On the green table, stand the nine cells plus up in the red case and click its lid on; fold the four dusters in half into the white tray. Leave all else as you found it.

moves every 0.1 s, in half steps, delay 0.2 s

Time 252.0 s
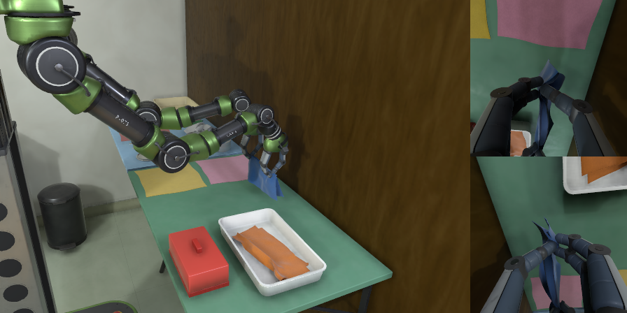C524 R540646545499600500408499460000t500504642i512518645m488513646e455603487 L524646585499600499591502541000t500496642i512483646m488479645e424602562

R511500505 L509500504
R509500504499500502500 L509498504
R507498503 L505498502
L504498502
hold
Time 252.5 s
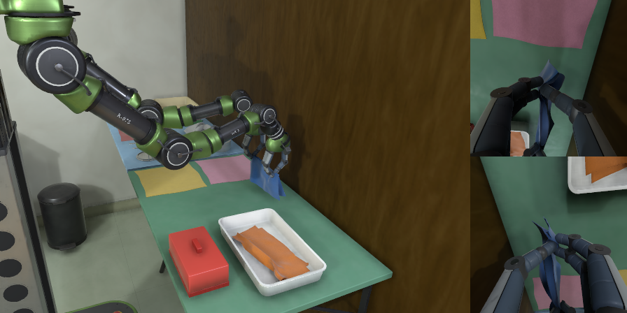C524 R543646546499600500408499460000t500504642i512518645m488513646e458600489 L526646586499600499592501540000t500496642i512483646m488479645e425600563

hold
hold
R498498499
hold
B500499500
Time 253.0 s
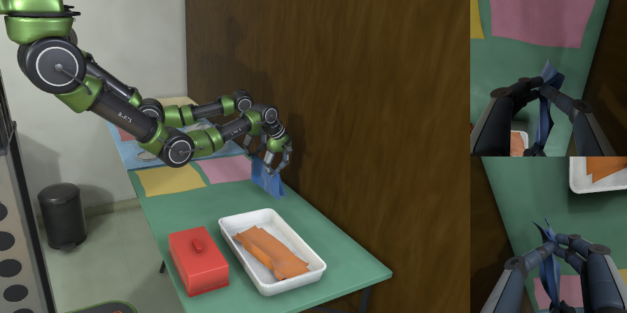C524 R543646546498600499408498460000t500504642i512518645m488513646e458600489 L526646586499600499592501540000t500496642i512483646m488479645e426600563

B500494500
B500484500
B500472500
B500461500
B500452500
L501498494502500501500 B499444501
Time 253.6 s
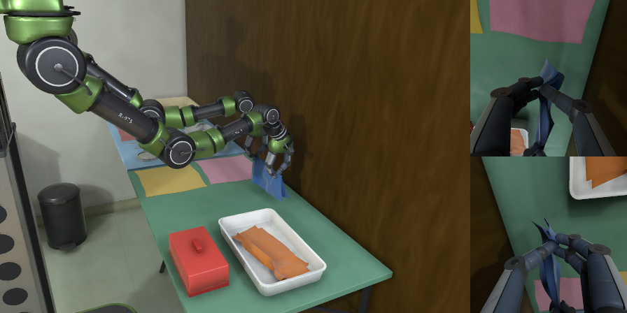C524 R545646542499600499408498460000t500504642i512518645m488513646e460600483 L528646582500600499592501540000t500496642i512483646m488479645e428600557

B499439501
B500436500
B500434500
B500434500
B500436500
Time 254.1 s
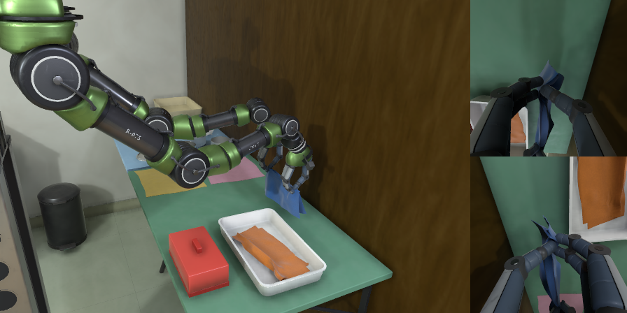C524 R559646510498600499408498460000t500504642i512518645m488513646e475600450 L542646551499600500592501540000t500496642i512483646m488479645e443600523

B500440500
B499446500
L495498502 B499453500
B500462500
R496496505498500499500 B500473501
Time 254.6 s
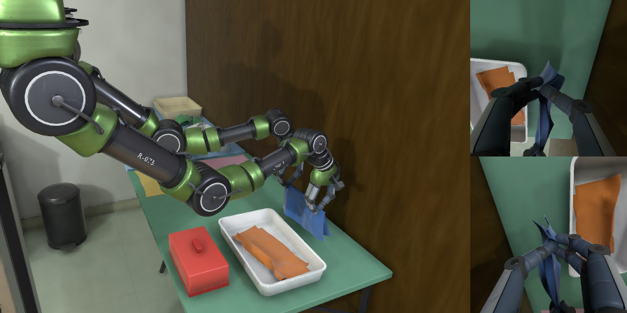C524 R572646481498600500408498460000t500504642i512518645m488513646e487600422 L555646521499600500592501540000t500496642i512483646m488479645e455600495

B500484500
R496498505
hold
hold
hold
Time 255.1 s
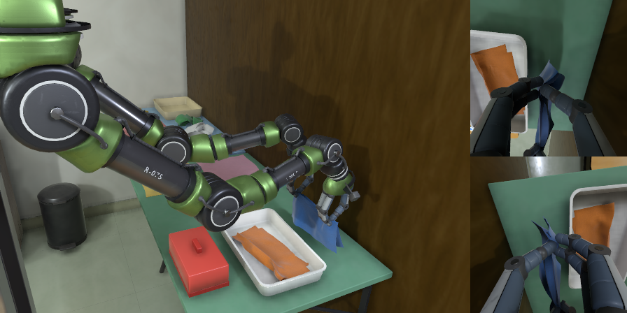C524 R576646472498600499408498460000t500504642i512518645m488513646e491600415 L559646512499600500592501540000t500496642i512483646m488479645e458600488

hold
hold
R499498497
hold
hold
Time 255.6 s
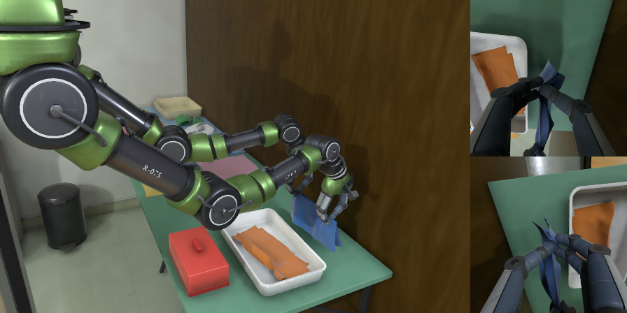C524 R576646472498600499408498460000t500504642i512518645m488513646e490600415 L559646512499600500592501540000t500496642i512483646m488479645e458600488

hold
hold
R493502495 L493502497
R488506493 L488506493
R480512487 L481512489
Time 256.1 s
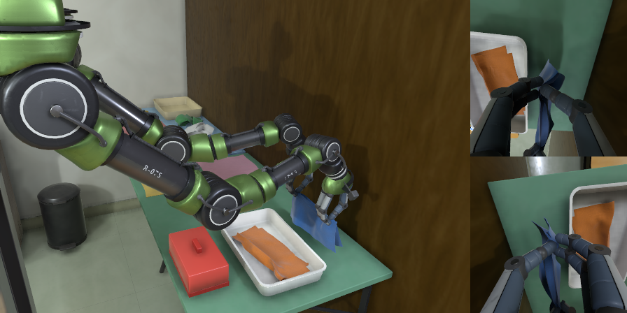C524 R576646472498600499408498460000t500504642i512518645m488513646e490600415 L559646512499600500592501540000t500496642i512483646m488479645e458600488

R474516484 L474516484
R471518481 L470516483
R469516480 L469514482
R467512481 L467512481
R465510480 L465510480
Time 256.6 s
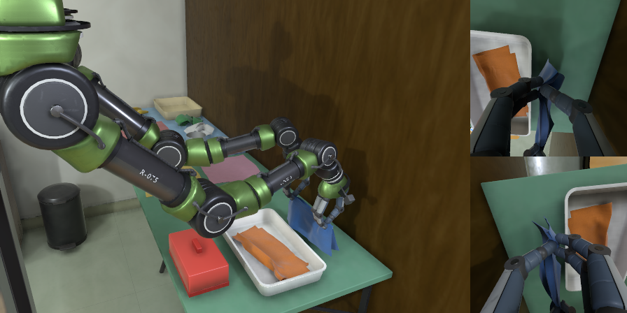C524 R572649470499600499408498460000t500504642i512518645m488513646e486605412 L555649510499600500592501540000t500496642i512483646m488479645e454605486

R465506480501500498500 L464506482
R463506480 L462504481
R463504480 L462504481
R463504480 L463504480
R465504480 L465506480
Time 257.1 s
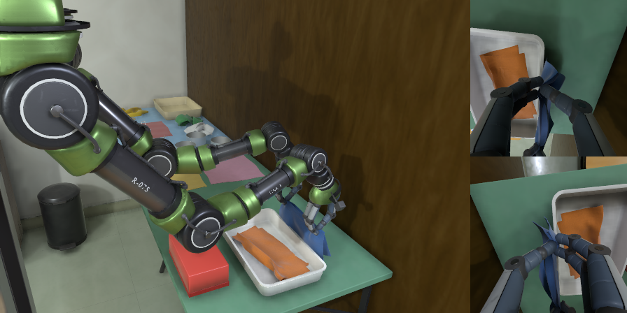C524 R566651466499600499408499460000t500504642i512518645m488513646e481610408 L549651506499600500592501540000t500496642i512483646m488479645e448609485

R465506480 L464506482
R466508483 L463510484
R466512483 L465512485
R467516486 L467516486
R467520486 L469518486
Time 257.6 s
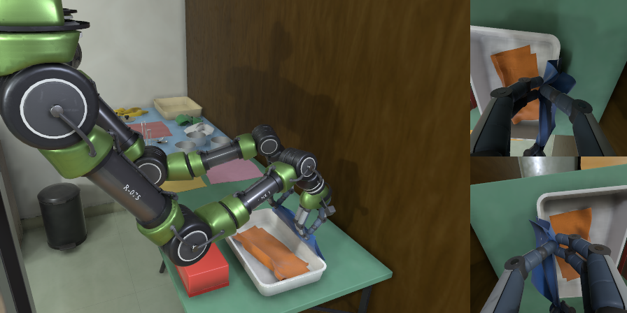C524 R558652462499600500408499460000t500504642i512518645m488513646e474616404 L541653502499600500592501540000t500496642i512483646m488479645e440615482

R469522486 L469520486
R469522486 L469522486
R471524487 L471524487
R471526487 L473526488
R473528488 L474528489
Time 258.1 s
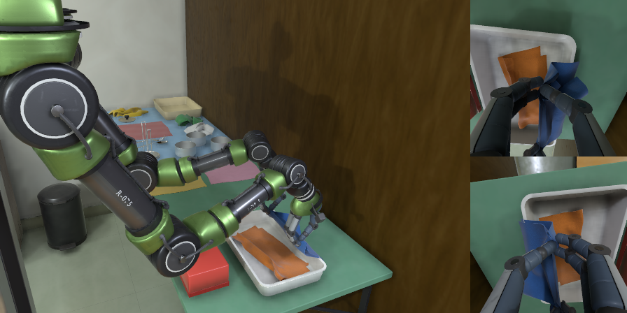C524 R552657459499600500408499460000t500504642i512518645m488513646e468620400 L535657500499600500592501540000t500496642i512483646m488479645e434619481

R474530489 L474530489
R476530490 L476530490
R479530489 L478530490
R478530490 L477530492
R476530490 L475530491
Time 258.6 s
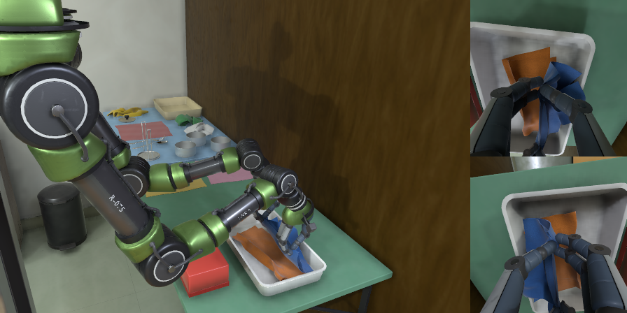C524 R547663457499600499408499460000t500504642i512518645m488513646e464623397 L530663497499600500592501540000t500496642i512483646m488479645e429622479

R476530490 L474530491
R474528489 L474528489
R473526488 L473524488
R471522487 L471522487
R467516486 L469516486
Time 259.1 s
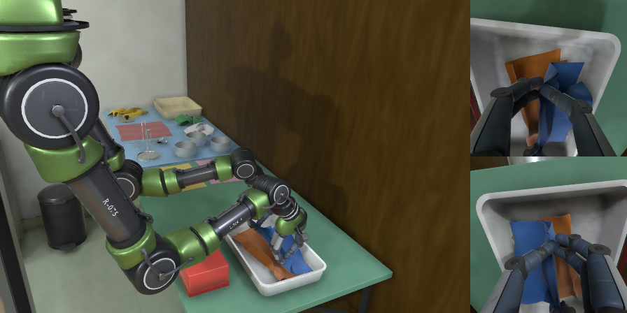C524 R542669455499600500408499460000t500504642i512518645m488513646e459625394 L525669495499600500592501540000t500496642i512483646m488479645e423624478

R467510486 L467512486
R469508486 L469506486
R473504488 L473504488
R478502490 L480502491
R485500494 L485502494
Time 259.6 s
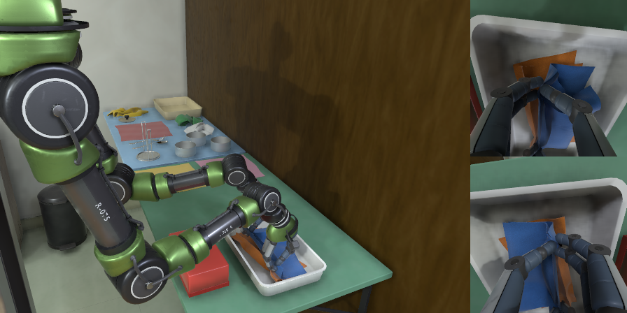C524 R536672453499600500408499460000t500504642i512518645m488513646e455627391 L520672493499600500592501540000t500496642i512483646m488479645e418626477

L490500498
R495500496
hold
L498498499
hold
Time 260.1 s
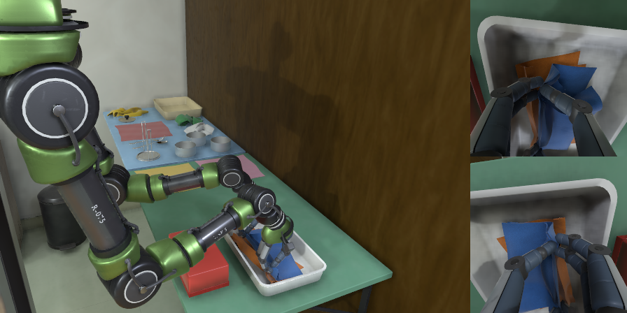C524 R534673452499600500408499460000t500504642i512518645m488513646e452627389 L517673492499600500592501540000t500496642i512483646m488479645e415627477

hold
Rt500511493i500493498m500484494 Lt500489493i500516494
Rt500498499i500496500m500493497 Lt500503499i500508497m500507499
Rt500482503i500500502m500503500 Lt500519502i500500499m500503501
Rt500477503i500501501m500506500 Lt500521503i500497500m500501502
Rt500477503i500502501m500508501 Lt500523503i500494501
Rt500488501 Lt500512502i500496501
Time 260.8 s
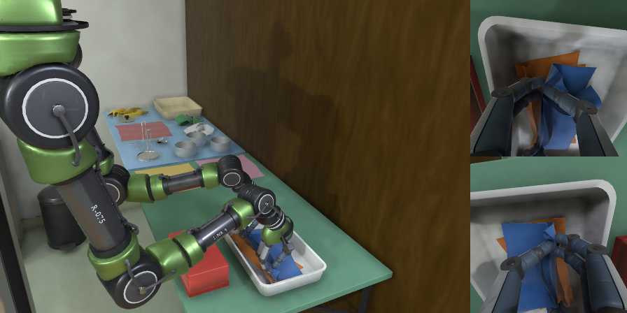C524 R534673451499600499408499460009t500490644i512518646m488514646e452628389 L517673492499600500592501540010t500510644i512485646m488481646e415627477

Rt500496500m500502500 Lt500505501
Rt500501500
Lt500499500
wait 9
R497500501
hold
hold
hold
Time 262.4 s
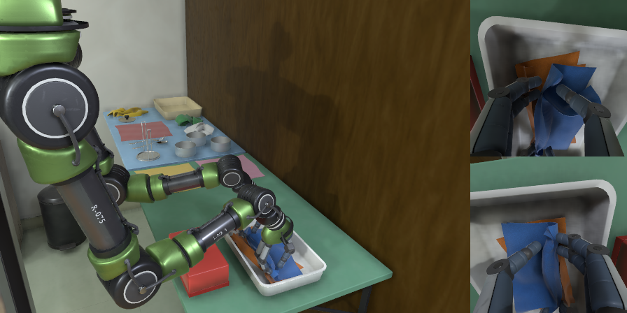C524 R534673451499600499408499460022t500480645i512519646m488519646e452628389 L517673492499600500592501540023t500521646i512481646m488480647e415627477

R493498497 L490498498
R487498494 L484498497
R480498491 L477500497
R478498490 L475498498
R478494490 L472496499
R478490490 L474490500
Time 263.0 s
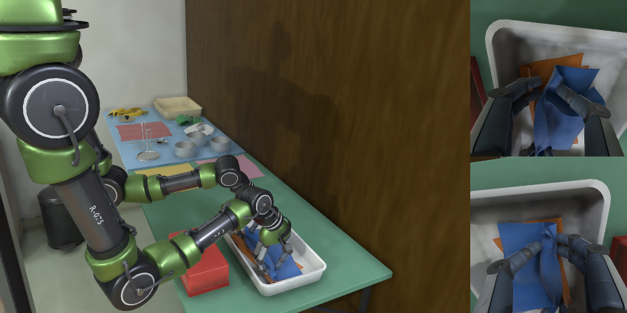C524 R532673451499600499408499460022t500480645i512519646m488519646e451628388 L515673492499600500592501540023t500521646i512481646m488481647e414627477

R479480493 L477480499
R481470494 L479470497
R487458494 L486458498
R493450497 L494448499
R507440503 L507440503
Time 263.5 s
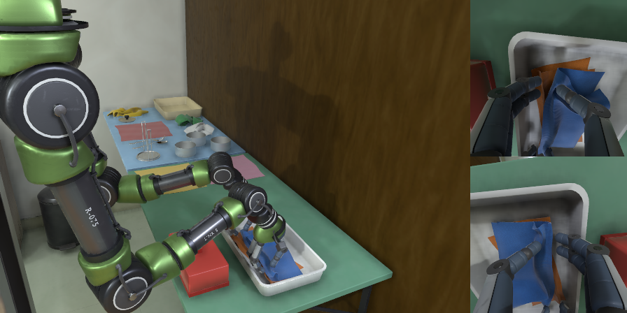C524 R528670449499600499408499460022t500480645i512519646m488519646e448629386 L510670491499600500592501540023t500521646i512481646m488481647e409628476

R522436510 L524436510
R540438518 L540438518
R551444522 L549446522
R549458522 L549460522
R541472516 L540472518
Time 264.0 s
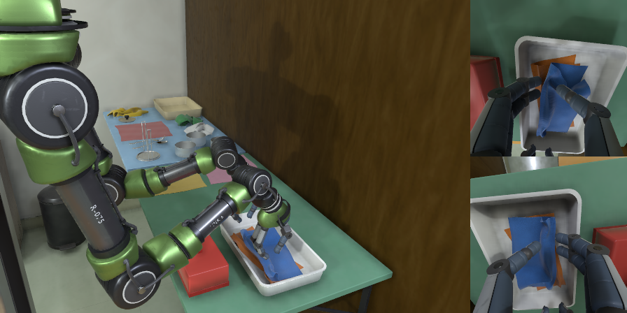C524 R531658451499600500408499460022t500480645i512519646m488519646e452628389 L514658493499600500592501540023t500521646i512481646m488481647e414627477

R524486510 L524486510
hold
R502496501
hold
hold
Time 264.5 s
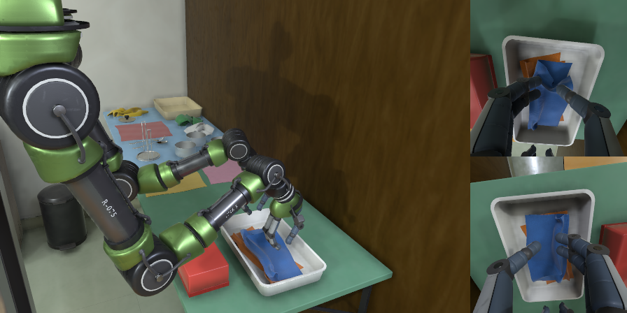C524 R538654454499600499408499460022t500480645i512519646m488519646e459625394 L520654496499600500592501540023t500521646i512481646m488481647e423624479

hold
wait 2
Lt500489501i500502502m500502502
Lt500473500i500502506m500504506
Lt500455493i500508508m500508508
Lt500452485i500509506m500505507
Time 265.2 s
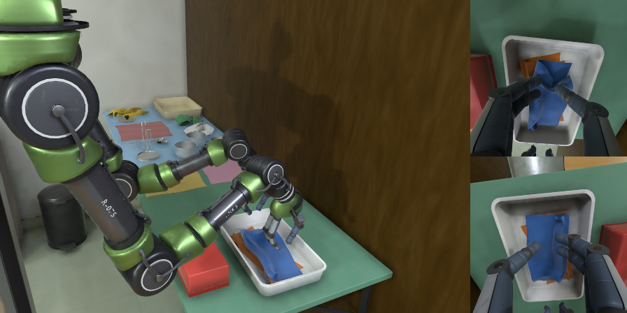C524 R538654453499600499408499460022t500480645i512519646m488519646e459625394 L520653496499600500592501540018t500516646i512481648m488481648e423624479

Lt500464484i500509503m500508502
Lt500478487m500506500
Lt500481487i500504500m500508499
Lt500485489i500514495m500515495
Lt500498495i500516484m500518484
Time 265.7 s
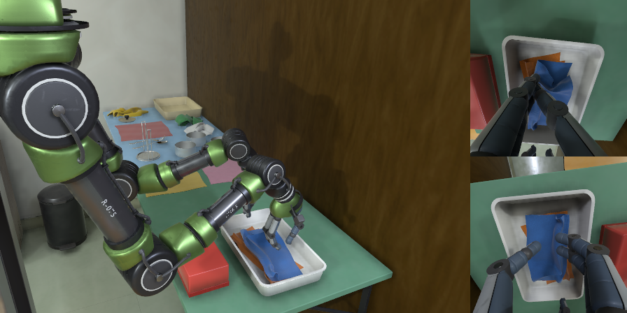C524 R538654453499600499408499460022t500480645i512519646m488519646e459625394 L520654496499600500592501540000t500479644i512477658m488477657e423624479

Lt500513500i500515466m500515466
Lt500519501i500511457m500511457
Li500504464m500504464
Lt500516506i500499478m500499478
Lt500517510i500500488m500500488
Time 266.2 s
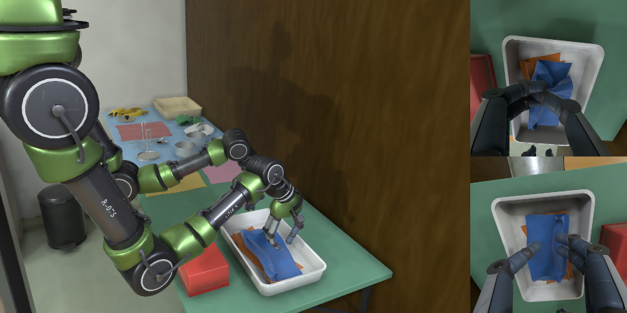C524 R538654453499600499408499460022t500480645i512519646m488519646e459625394 L520654496499600500592501540000t500479634i512489627m488490627e423624479

Lt500519512i500500491m500500491
R497500501 Lt500520514m500500492
R498508504 L501502498t500521515i500500493
R501518507 L502508496t500522516
R503532512 L505518493i500500493m500499494
R504542515502500501500 L507526490t500523517i500499493
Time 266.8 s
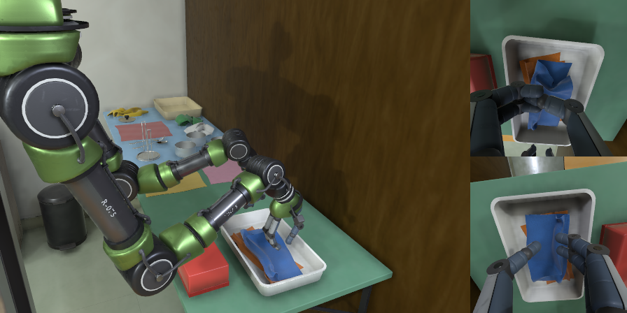C524 R538654454499600499408499460022t500480645i512519646m488519646e459625394 L521654496499600500592501540000t500475625i512485619m488486619e423624479

R505550518 L509530489t500521517m500499494
R506552520 L510530487499500502500t500528519m500498494
R506552520500500500500 L510530487i500499494
R506552520 L510530487t500526519i500498494
R505546518 L507528490t500527519i500498494m500498494
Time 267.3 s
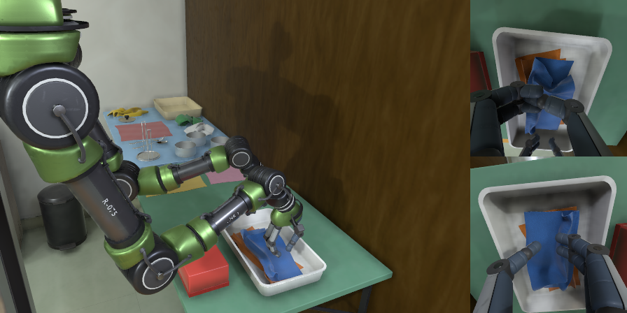C524 R540665458498600500408498460022t500480645i512519646m488519646e460624395 L523660494498600499592502540000t500475624i512485618m488485618e424624478

R503538514 L506522492
R502528510 L503516493
R499520506 L502510495t500528520i500498494m500498494
R500510504
hold
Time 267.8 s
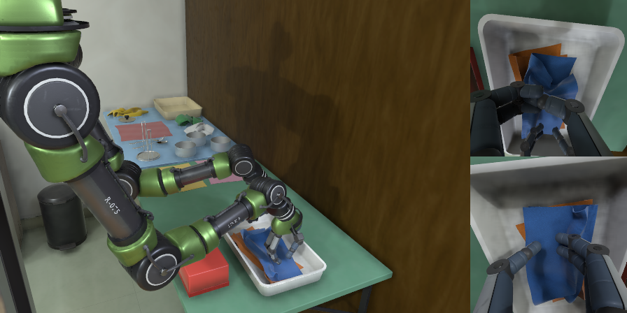C524 R541673461498600500408498460022t500480645i512519646m488519646e461624397 L524665492498600499592502540000t500475624i512485618m488485618e424624477

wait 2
Lt500520513i500500491m500500491
Lt500521514i500501491
Lt500520514m500501491
Lt500519514i500502493m500501493
Lt500518514i500502493m500502493
hold
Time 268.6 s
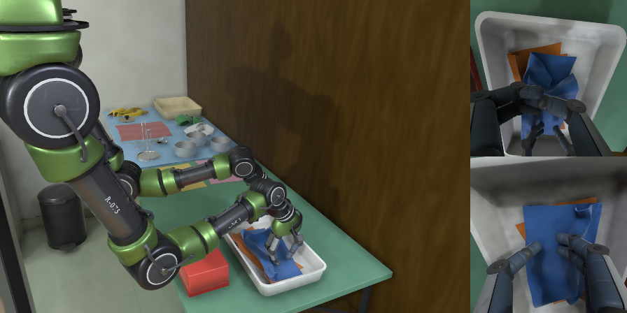C524 R541673461499600500408499460022t500480645i512519646m488519646e461624397 L524665492498600499592502540000t500477621i512486616m488486615e424624477

hold
Li500501493
hold
Li500502493
Lt500516514m500501494
Lm500502494
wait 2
Lt500511512i500505502m500505502
Lt500516514
Lt500516514i500506502m500506502
Lt500517513i500503503m500503503
Lt500517513i500501504m500500504
Lt500517513i500498504m500498504
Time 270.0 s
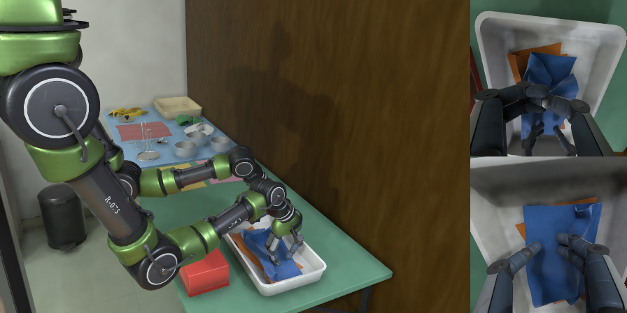C524 R541673461499600500408499460022t500480645i512519646m488519646e461624397 L524665492498600499592502540000t500482626i512492620m488492619e424624477

Lt500518512i500496505m500496505
Lt500518512i500495505m500495505
Lt500518512i500494505m500494505
Lt500518511i500493505m500493506
Li500492506m500492506
hold
Lt500517510i500491506m500491506
Lt500517510i500490506m500490506
R498500499 Lt500517510m500490506
R498504499 Li500490506
R498506499 Lm500489506
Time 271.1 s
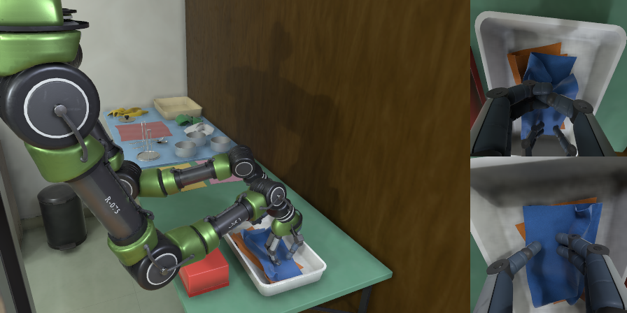C524 R541673461499600500408499460022t500480645i512519646m488519646e461624397 L524665492498600499592502540000t500488633i512497627m488497627e424624477

R499508497 Li500489506
R499508497 Li500489506m500489506
R499508497
R498506499 Li500489506m500489506
hold
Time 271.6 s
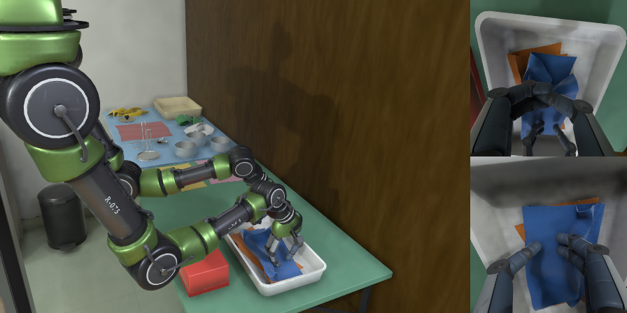C524 R541675461499600500408499460022t500480645i512519646m488519646e461624397 L524665492498600499592502540000t500489633i512497628m488497628e424624477

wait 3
R498500499
hold
R498502499
R498502499
R498504499
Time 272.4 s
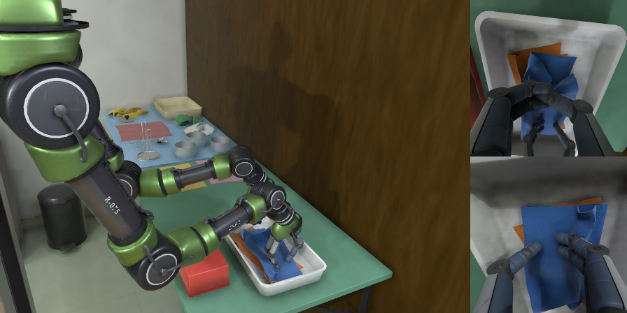C524 R541676461498600500408499460022t500480645i512519646m488519646e461624397 L524665492498600499592502540000t500489633i512497628m488497628e424624477

hold
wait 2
R498502499
hold
hold
Rt500499500 Lt500517509i500488506m500488506
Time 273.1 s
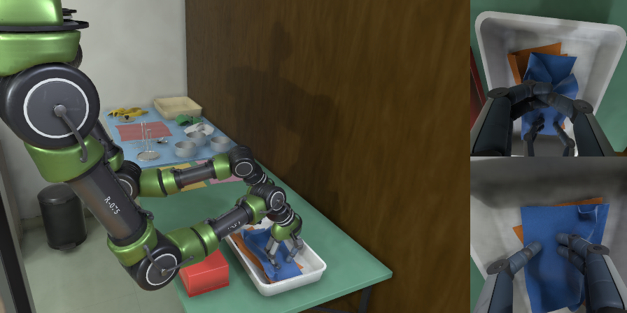C524 R541677461499600500408499460022t500480645i512519646m488519646e461624397 L524665492498600499592502540000t500489633i512497628m488497628e424624477

Lt500525513i500484509m500484509
Lt500542518i500464520m500464520
Lt500567518i500442520m500446521
Lt500579513i500438518m500431516
Rt500499501 Lt500558497i500452500m500454501
Lt500531493i500476496m500476496
Lm500490497
Lt500505498
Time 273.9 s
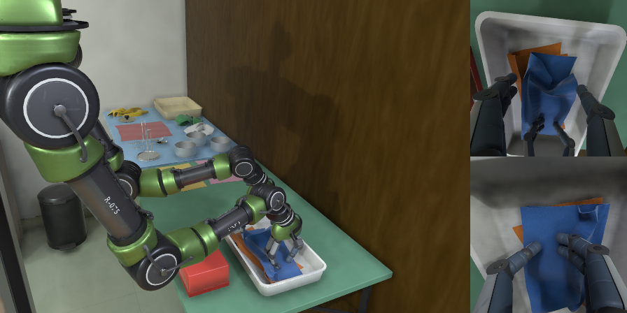C524 R541677461499600500408499460022t500480645i512519646m488519646e461624397 L524665492498600499592502540109t500562650i512437650m488435650e424624477

Lt500497499i500503499m500502499
Lt500488500i500512500m500511500
L498498499499500502500t500488500m500512500
L496498498498500504500t500489499i500510499m500511499
Rt500498500 L495498498498500505500t500490499i500510499m500511499
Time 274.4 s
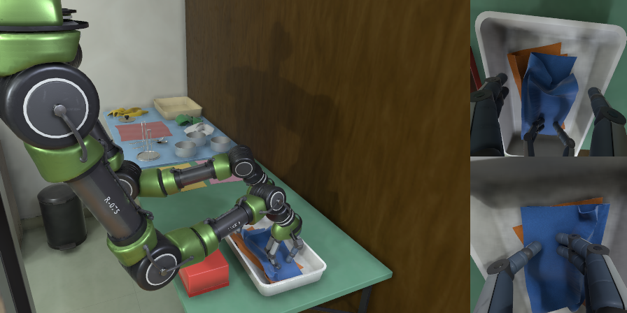C524 R541677461499600500408499460022t500480645i512519646m488519646e461624397 L524665492498600499592502540117t500568646i512434647m488434647e424624477

L495498498497500507500t500489500i500511500m500511500
L494498499497500507500t500488500i500512500m500512500
Rt500498501 L494498499497500507500t500488500i500512500m500513500
L494498499497500507500t500489500i500512500m500512500
L495498498497500507500t500488500i500512500m500512500
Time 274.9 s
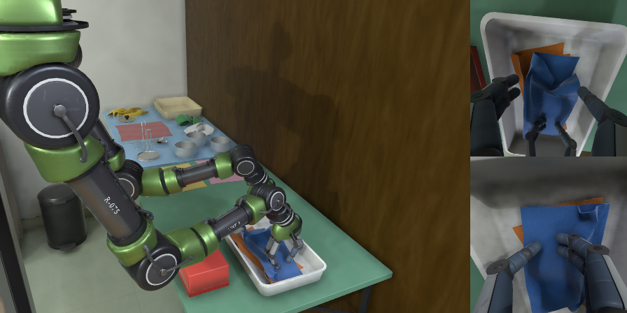C524 R541677461499600500408499460022t500480645i512519646m488519646e461624397 L524665492494600498591506540087t500553646i512448647m488449647e426623478

L495498498497500507500t500488500i500512500m500512500
L496498498497500507500t500488500i500512500m500512500
L496498498497500507500t500497500i500502500m500502500
L495498498497500507500t500490498i500508499m500508499
L495498498497500507500t500498500i500502500m500501500
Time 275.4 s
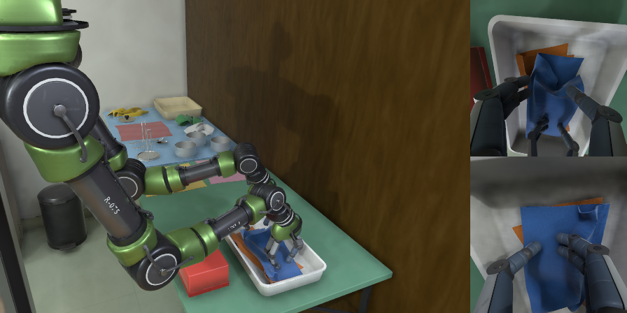C524 R541677461499600500408499460023t500479646i512519646m488519646e461624397 L523665491489599495591513540048t500533646i512468647m488469647e428622478

L495498498497500507500t500490498i500508499m500508499
L495498498497500507500t500500501i500501500m500500501
L495498498497500507500
L495498498497500507500
L495498498497500507500m500499500
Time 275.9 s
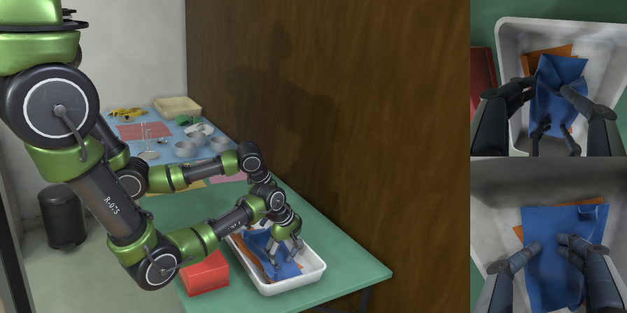C524 R541677461499600500408499460023t500479646i512519646m488519646e461624397 L522665491483598493590518539037t500527645i512473646m488473646e430621479

L495500498497500507500t500501500
L495498498497500507500
L494498499497500507500
L496498500497500507500
L496498498497500507500
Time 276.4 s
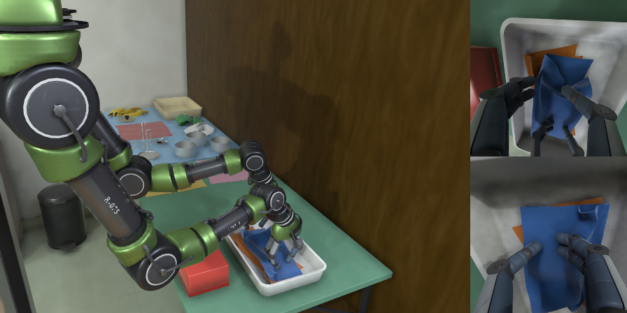C524 R541677461499600500408499460023t500479646i512519646m488519646e461624397 L521665490478597491589523539041t500529646i512472646m488472647e432620479

L495498498497500507500
L495498498497500507500
L495498498498500505500
L496498498498500505500
hold
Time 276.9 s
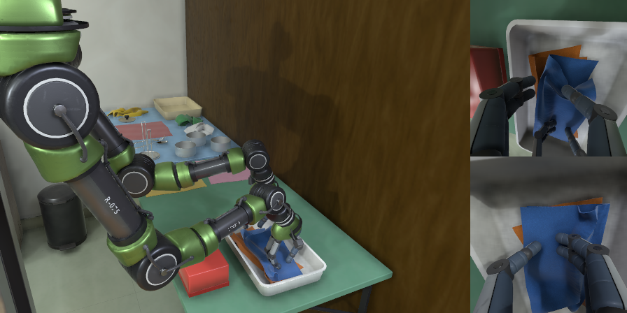C524 R541677461499600500408499460023t500479646i512519646m488519646e461624397 L520664490473596488588530538041t500529646i512472646m488471647e435619480

hold
hold
L496504498
L495508498
L493516497499500502500
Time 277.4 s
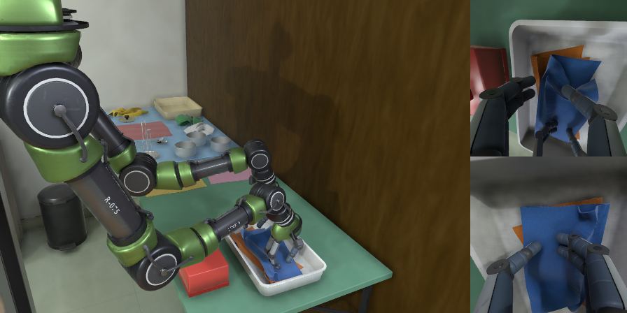C524 R541677461499600500408499460023t500479646i512519646m488519646e461624397 L519664490471595487587532538041t500529646i512472646m488471647e435619480

L493520497
L493524497
L493526497
L493526495
L495526496
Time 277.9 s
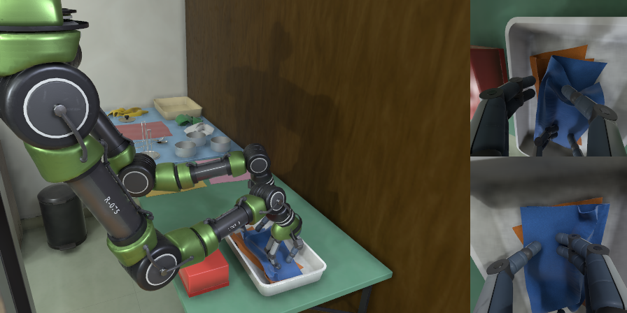C524 R541677461499600500408499460023t500479646i512519646m488519646e461624397 L518668490470595487587533538041t500529646i512472646m488471647e435619480

L497522497
L497518497
L497514497
hold
L498504499
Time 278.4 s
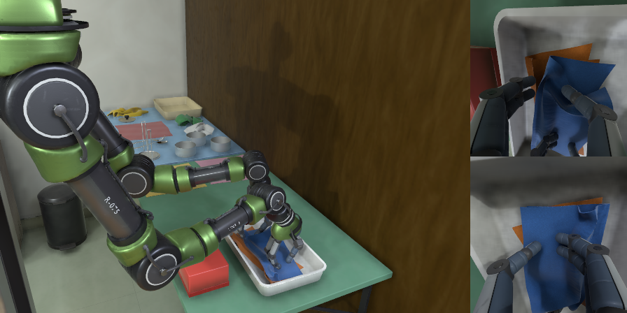C524 R541677461499600500408499460023t500479646i512519646m488519646e461624397 L518673489470595487587533538041t500529646i512472646m488471647e433620479

hold
hold
L498500499
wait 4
L500500500
L500502500
hold
L498502499
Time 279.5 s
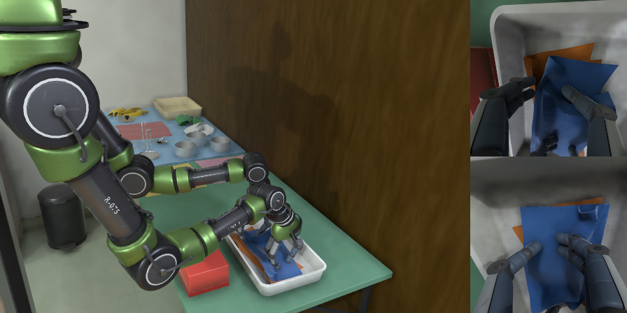C524 R541677461499600500408499460023t500479646i512519646m488519646e461624397 L518674489470595487587533538041t500529646i512472646m488471647e433620479

L498502499
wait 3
Lt500501500
hold
hold
L496500500t500502500
L495500502
Rt500498500 L492500503
L490500507
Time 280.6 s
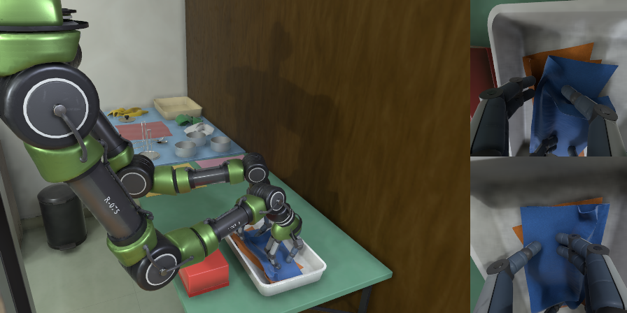C524 R541677461499600500408499460023t500479646i512519646m488519646e461624397 L518675489470595487587532538041t500529645i512472646m488471647e433620479

L488500508
L486500511
L484500511
L486500511t500500501
R498502499t500499501 L487500510
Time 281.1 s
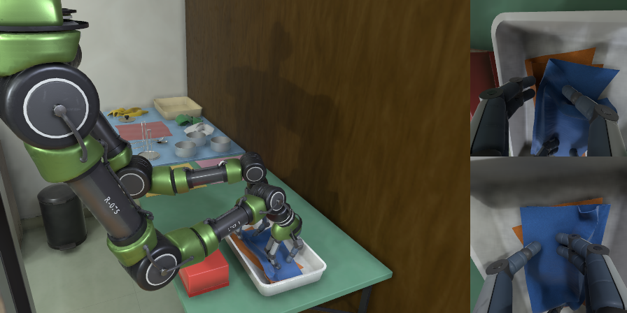C524 R541677461499600500408499460023t500479645i512519646m488519646e461624397 L516675490470595487587532538041t500530645i512472646m488471647e432621480

L487502510
L485502509
L484502511
L483502510
Ri500501501 L484502511
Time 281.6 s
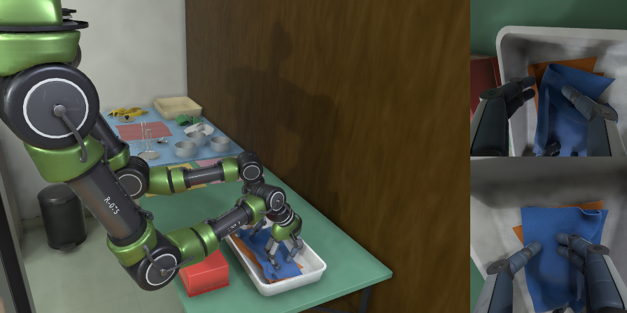C524 R541677461499600500408499460023t500479645i512519646m488519646e461624397 L514675492471595487587532538041t500530646i512472646m488471647e430622480

L484500511
L484502511
Ri500501500 L485502509t500501500
L486502507
L489500506
